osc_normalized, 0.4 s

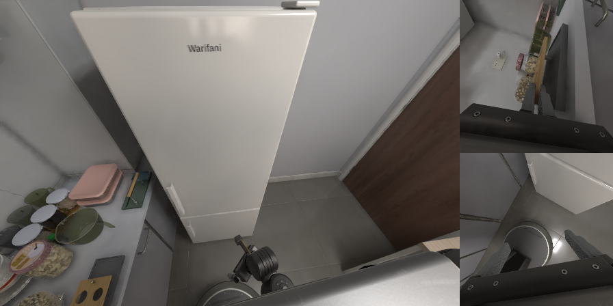R 261 -82 202, 23 26 -94, 64 -76 -5, 110. L 183 444 202, 75 66 -2, 4 -7 -100, 8. Base. Camera 130 -17 976, 70 -14 -70, -19 -98 0

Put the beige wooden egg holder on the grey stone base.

[0.000, 0.000, 0.000, 0.000, 0.000, 0.000, -1.00, 0.000, -0.006, -0.009, 0.033, -0.014, -0.002, 1.00, 0.000, 0.000, 0.000]
